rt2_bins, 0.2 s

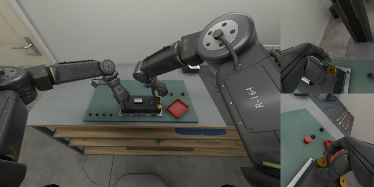R 531 -102 99, 0 0 -100, 8 -100 0, 33, tips 13 17 104, 20 62 105, 5 62 105, -8 34 55, -18 33 50. L 457 98 98, 0 0 -100, 71 70 0, 33, tips 13 -17 105, 20 -62 105, 5 -62 105, -8 -34 56, -18 -33 50. Base. Head 0 49. Camera 133 1 562, 66 0 -75, 0 -100 0

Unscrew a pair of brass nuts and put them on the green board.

0 128 128 124 128 128 128 153 128 128 128 128 127 128 128 127 128 128 128 128 128 128 128 128 128 125 128 128 128 155 128 126 129 128 129 127 128 129 128 128 128 128 128 128 128 128 128 128 128 128
